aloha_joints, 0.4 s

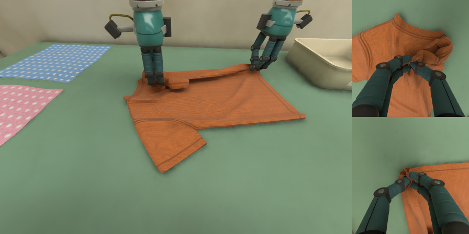R joints 83 46 -84 58 -86 73 24, 588 -261 35, 1 0 -100, -100 -8 -1, 0, tips 0 -9 146, 12 5 147, -12 5 147. L joints 95 34 -96 83 -85 67 71, 485 51 46, 0 0 -100, 100 7 0, 0, tips 0 7 147, 12 -6 147, -12 -5 148. Torso joints 482. Base. Head 0 49. Camera 186 0 235, 66 0 -75, 0 -100 0
[1.663, 0.600, -1.681, 1.447, -1.483, 1.163, 1.231, 0.00, 0.000, 0.007, 0.147, 0.012, -0.006, 0.147, -0.012, -0.005, 0.148, 1.441, 0.801, -1.467, 1.018, -1.503, 1.269, 0.424, 0.00, 0.000, -0.009, 0.146, 0.012, 0.005, 0.147, -0.012, 0.005, 0.147, 0.482, 0.000, 0.000, 0.000, 0.001, 0.851]

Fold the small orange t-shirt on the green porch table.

[1.665, 0.615, -1.685, 1.492, -1.494, 1.158, 1.262, 0.00, 0.000, -0.017, 0.133, 0.012, 0.011, 0.138, -0.012, 0.013, 0.138, 1.438, 0.821, -1.468, 1.057, -1.507, 1.265, 0.444, 0.00, 0.000, 0.016, 0.133, 0.012, -0.012, 0.138, -0.012, -0.014, 0.138, 0.482, 0.000, 0.000, 0.000, 0.000, 0.851]
